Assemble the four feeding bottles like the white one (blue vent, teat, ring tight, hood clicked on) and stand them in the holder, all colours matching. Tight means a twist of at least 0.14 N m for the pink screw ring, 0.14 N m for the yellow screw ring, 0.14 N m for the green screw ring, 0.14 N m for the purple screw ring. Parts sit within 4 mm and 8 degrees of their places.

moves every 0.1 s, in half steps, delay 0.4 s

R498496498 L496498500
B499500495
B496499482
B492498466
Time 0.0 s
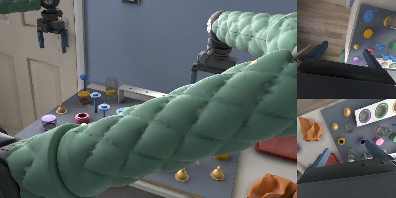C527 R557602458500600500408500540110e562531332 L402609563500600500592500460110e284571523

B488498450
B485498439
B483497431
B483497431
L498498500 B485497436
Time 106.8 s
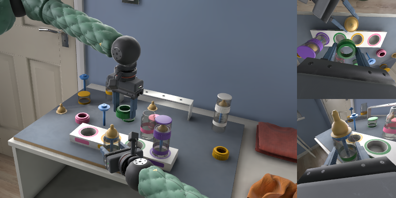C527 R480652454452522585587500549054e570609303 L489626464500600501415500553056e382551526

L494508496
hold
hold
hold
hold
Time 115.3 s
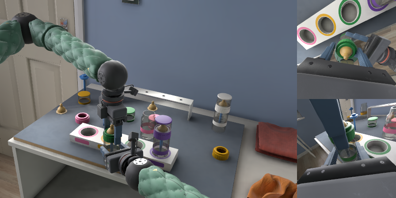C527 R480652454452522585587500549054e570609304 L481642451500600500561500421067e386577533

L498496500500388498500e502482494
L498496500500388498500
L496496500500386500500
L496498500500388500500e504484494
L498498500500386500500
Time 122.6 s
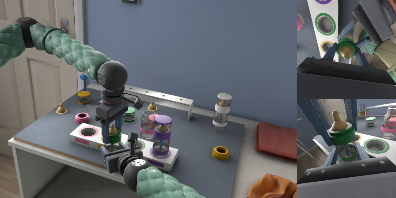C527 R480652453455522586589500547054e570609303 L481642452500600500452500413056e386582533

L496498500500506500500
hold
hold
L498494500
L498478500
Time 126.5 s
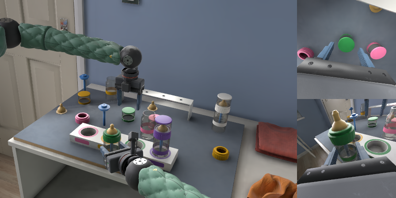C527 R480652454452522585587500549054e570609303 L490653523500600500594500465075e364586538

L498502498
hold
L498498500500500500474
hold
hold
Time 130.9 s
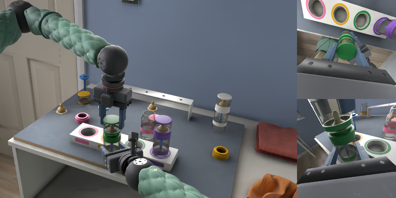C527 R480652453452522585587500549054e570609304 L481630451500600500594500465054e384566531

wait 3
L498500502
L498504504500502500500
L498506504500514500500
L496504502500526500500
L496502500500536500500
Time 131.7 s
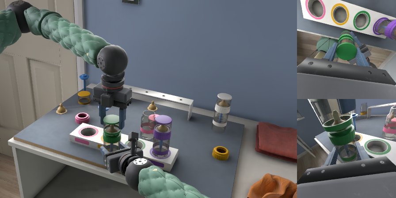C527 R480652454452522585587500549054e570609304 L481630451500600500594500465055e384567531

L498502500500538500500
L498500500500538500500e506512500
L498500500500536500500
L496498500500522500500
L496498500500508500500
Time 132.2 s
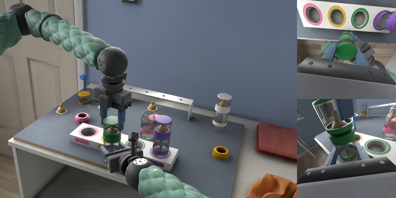C527 R480652454452522585587500549054e570609304 L481632452500600500587500451055e384569532

hold
hold
hold
hold
hold
hold
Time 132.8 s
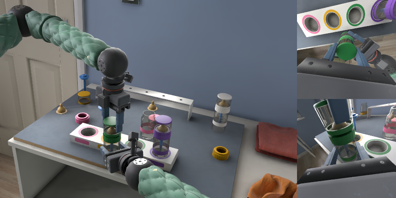C527 R480653454452522585587500549054e570609304 L481632452500600500573500431055e384570532

L496504500500500500490
L496512500
L498516500
L498520500
L498524500
L498526502
L498524502
hold
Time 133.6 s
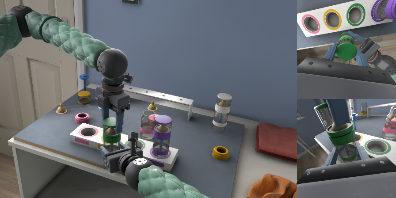C527 R480653454452522585587500549054e570608304 L481633452500600500573500432054e384571532

hold
R498496500502500500532 L498514502
L498502502
L498496502
R496496500500500500500 L496490500502500498500
L496488498
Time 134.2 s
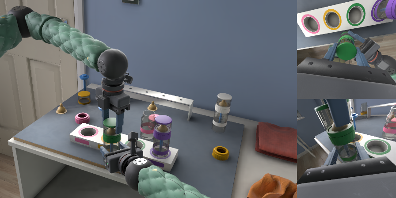C527 R480653454452522585587500549054e570608304 L481633452500600500573500432054e384572532

L496486498
hold
L498494500
hold
hold
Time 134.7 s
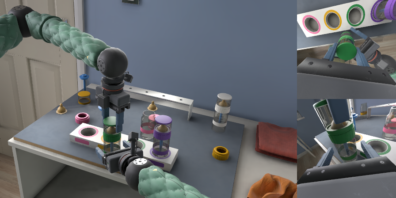C527 R480652454452522585587500549086e570609304 L481632452500600500573500431054e384571532

L496478500
L496454500e498480496
L498424500e497464492
L502402502500498500500e497458490
L515400513500490500500e503460486
L532416526500480500500e509466487
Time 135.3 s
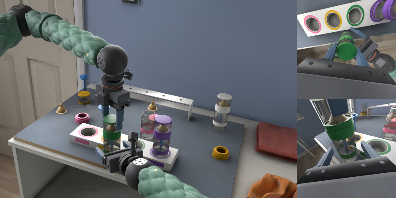C527 R480653454452522585587500549086e570609304 L481629452500600500573500432054e384570532

L548444537500470500500e519478487
L555476544500464500500e527494490
L559506548500462500500e530510494
L555526544500466498500e530516496
L538550531500474498500
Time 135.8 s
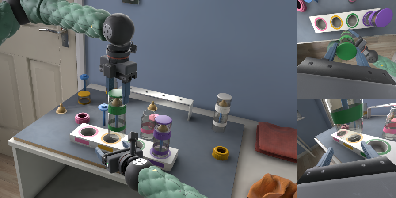C527 R480652454452522585587500549086e570609304 L486607455500600500579500439054e383558529

L519566517502484498500
L506566506
L500544502
L498524498
L496510498
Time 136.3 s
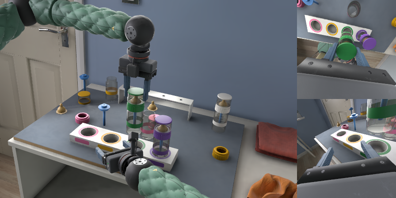C527 R480652454452522585587500549086e570609304 L499613466500600500593500464054e388559527

L496502500
hold
hold
hold
L496510498
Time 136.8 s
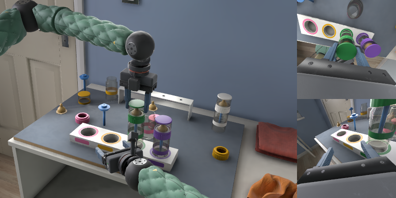C527 R480652454452522585587500549086e570609304 L500622466500600501594500465054e390564528

L496522498
L496522498e508514501
L498512500
L498504500
hold
hold
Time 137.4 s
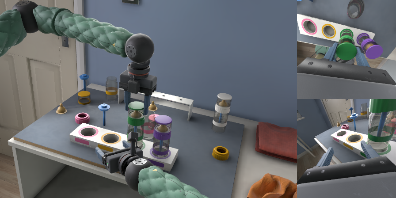C527 R480652454452522585587500549086e570609304 L499625466500600501594500465054e390566529

L496508500
L496520500
L498520500
L498512500500500500517
hold
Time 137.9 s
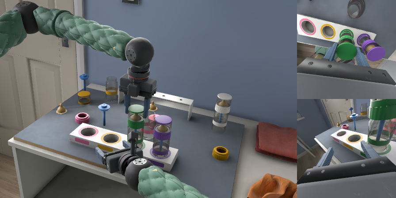C527 R480652454452522585587500549086e570609304 L499627466500600501594500465054e390566529

hold
hold
hold
hold
L498480500
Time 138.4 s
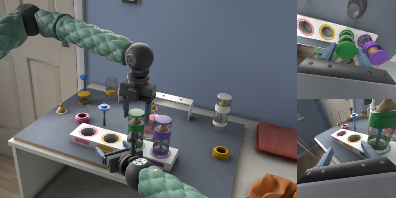C527 R480652454452522585587500549086e570609304 L499631466500600501594500465071e390568529

L500464506
L512458533
L526468562498500500494e500500500
L532496580e504514502
L534520585500500500500e508526505
L533536578
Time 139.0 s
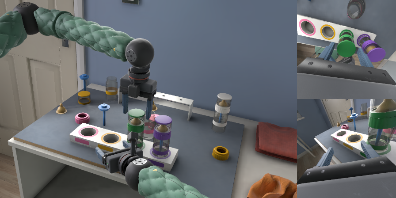C527 R480652454452522585587500549086e570609304 L500627467500600501594500465071e390567529

L526536564
L515532541
L506528523
L501516508
L498508502
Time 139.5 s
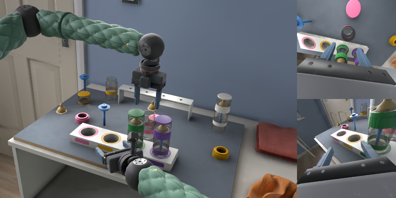C527 R480653454452522585587500549086e570609304 L509630487500600500594500465065e390570530

hold
hold
hold
L498512498
L498528498
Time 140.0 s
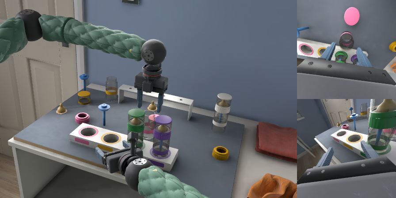C527 R480652454452522585587500549086e570609304 L510636492500600500594500465065e390574531

L498534500
L498526502
L496518500
L496508500
hold
L498498500
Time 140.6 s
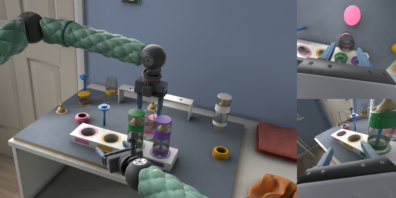C527 R480653454452522585587500549086e570609304 L511640491500600500594500465065e391576531

L498498500500500500477
hold
hold
hold
hold
hold
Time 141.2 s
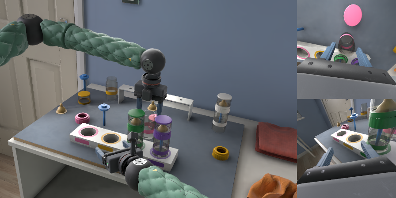C527 R480652454452522585587500549086e570609304 L510643491500600500594500465065e391578531

L498496500500500500495
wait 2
L496476498e506490496
L496450498
L493416491
L487398485
R498496500 L481384479e495452490
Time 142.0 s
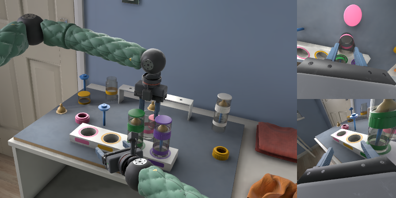C527 R480653454452522585587500549086e570609304 L510643491500600500594500465046e391578531

L480384477e495448488
L480382475e497450486
L476386472e499454486
L467398460e495458488
L456414445e491462489
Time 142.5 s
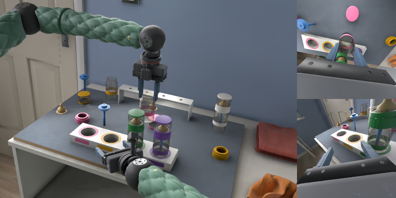C527 R480652454452522585587500549086e570609304 L508620488500600500594500465046e389567530

L443444426e486472493
L434476413e486484497
L430504407e488494501
L434522413e494502504
L445554428e501520508
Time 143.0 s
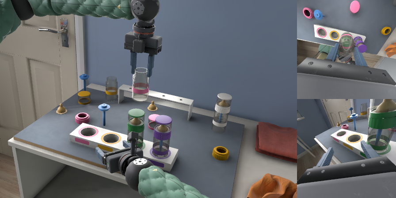C527 R480652454452522585587500549086e570609304 L500594477500600500594500465046e385553526

L458584447e507538513
L470606466e513550515
L480612477e515554517
L487614485e519560515
L491612491e521564513
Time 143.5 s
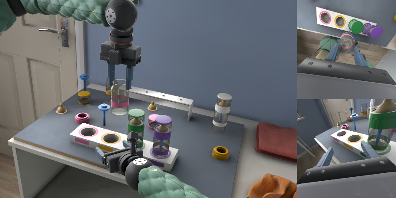C527 R480652453452522585587500549086e570609304 L485601456500600501594500465046e381550526

L494596498e517556511
L496578500e513546509
L498560500
L498544500
L498526500
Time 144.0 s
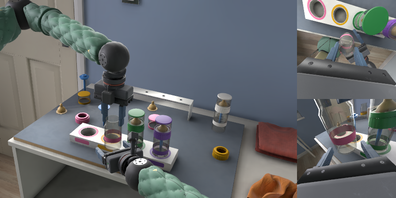C527 R480652454452522585587500549086e570609304 L482630451499600500594501465046e384563530

L498512500
L498502500
hold
hold
R498498500500500500464 L496498500500500500520
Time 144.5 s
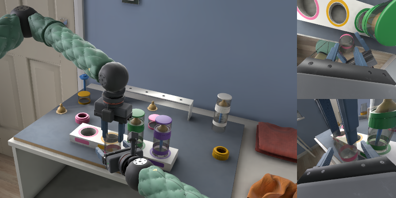C527 R480652454452522585587500549086e570609304 L482643451500600500594500465046e386571531

hold
L498498500
hold
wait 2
R496498500500500500495
hold
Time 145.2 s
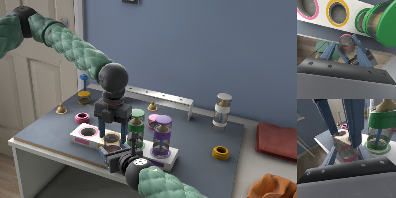C527 R480652454452522585587500549055e570609304 L481643451500600500594500465066e386571531

hold
L496478502
L493456512
L487442541
L479442573500500498476e433486513
L473454596e417496518
L469472604e419510518
L469490606e425522517
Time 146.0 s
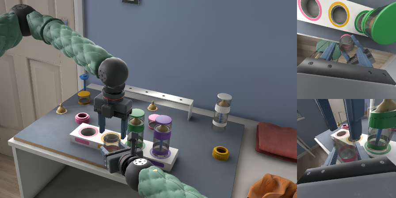C527 R480652454452522585587500549055e570609304 L481640452500600500594500465066e385570531

L470500610e429524513
L470506608e433526511
L470506608e435526510
L471508602e445526506
L474512590e456524505
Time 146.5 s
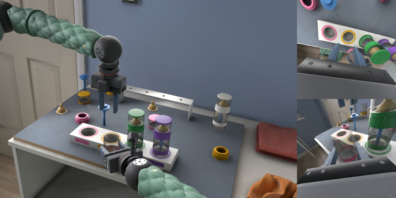C527 R479652454452522585587500549055e570609303 L474631478501600500594499465042e364569535

L481516565
L487518539
L495514516
L498508504
hold
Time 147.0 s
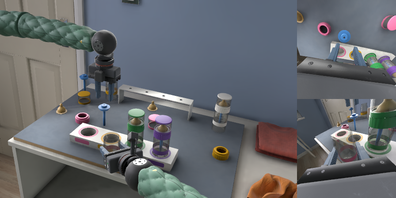C527 R479652454452522585587500549055e570609303 L467634504500600500594499465042e346575537

hold
hold
hold
hold
L500496498
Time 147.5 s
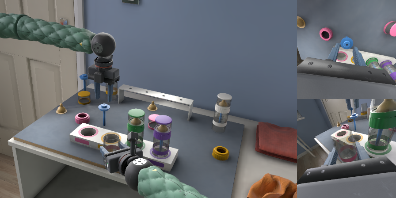C527 R479652454452522585587500549055e570609303 L466637508500600500594500465042e343577538

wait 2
L500498498
hold
L498500498
L498512498
L498526500
L500532500
